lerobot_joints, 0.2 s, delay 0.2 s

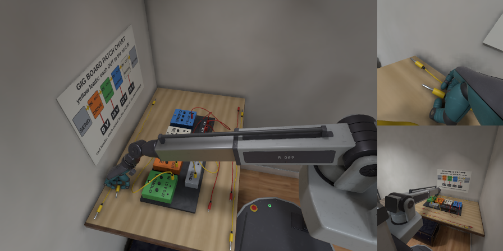R joints -7 73 277 36 -44 -27, 844 211 6, -12 32 -94, 93 36 1, 9, tips 17 27 104, 18 67 105, 7 36 86, -9 31 78, -18 32 70. Torso joints 695. Base. Camera 379 538 902, 24 -65 -72, -94 -34 -1
{"j1.pos": -7.4, "j2.pos": 73.3, "j3.pos": 276.6, "j4.pos": 35.8, "j5.pos": -44.1, "j6.pos": -26.5, "grip.pos": 10, "thumb_x.pos": 17.3, "thumb_y.pos": 27.3, "thumb_z.pos": 104.1, "index_x.pos": 17.8, "index_y.pos": 67.5, "index_z.pos": 105.0, "middle_x.pos": 6.6, "middle_y.pos": 36.0, "middle_z.pos": 86.2, "ring_x.pos": -8.7, "ring_y.pos": 31.1, "ring_z.pos": 78.4, "little_x.pos": -18.2, "little_y.pos": 32.0, "little_z.pos": 70.1, "t1.pos": 694.8, "forward.pos": 0.0, "left.pos": 0.0, "turn_left.pos": 0.0}

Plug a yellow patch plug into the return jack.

{"j1.pos": -7.4, "j2.pos": 73.2, "j3.pos": 276.7, "j4.pos": 35.8, "j5.pos": -44.1, "j6.pos": -26.6, "grip.pos": 1, "thumb_x.pos": 17.2, "thumb_y.pos": 31.8, "thumb_z.pos": 104.2, "index_x.pos": 18.9, "index_y.pos": 59.9, "index_z.pos": 104.0, "middle_x.pos": 6.5, "middle_y.pos": 36.2, "middle_z.pos": 86.4, "ring_x.pos": -8.7, "ring_y.pos": 31.0, "ring_z.pos": 78.0, "little_x.pos": -18.0, "little_y.pos": 32.4, "little_z.pos": 70.9, "t1.pos": 694.6, "forward.pos": 0.0, "left.pos": 0.0, "turn_left.pos": 0.0}
